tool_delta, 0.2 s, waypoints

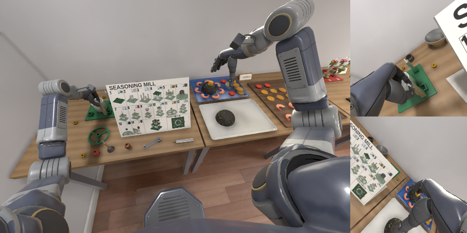R 196 281 434, 0 100 0, -41 0 91, 96, tips 15 -12 123, 21 106 124, 4 106 125, -13 107 122, -28 104 102. L -448 487 479, 4 100 5, 17 4 -98, 3, tips 15 -35 125, 15 -60 126, 6 -45 63, -10 -43 56, -22 -42 51. Base. Camera 622, 0 79 62, 100 0 0

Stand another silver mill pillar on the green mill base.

R500500500 L504480501501501500498t501485495i502515495m500500500r500501501l500500500 B500500500
